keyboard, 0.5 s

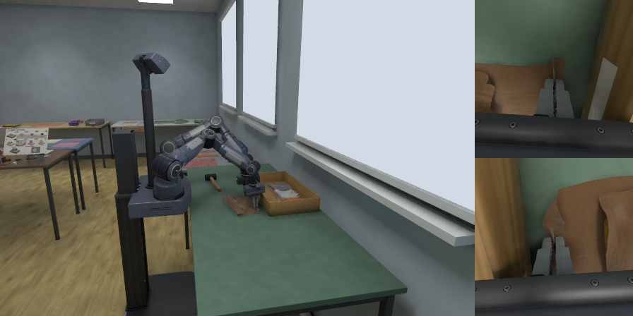R 103 667 1520, 7 100 2, -95 8 -29, 5. L 53 673 1700, 0 100 -1, 98 0 20, 2. Base. Camera 688, 0 25 97, 100 0 0

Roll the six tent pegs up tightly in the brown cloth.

R> x5
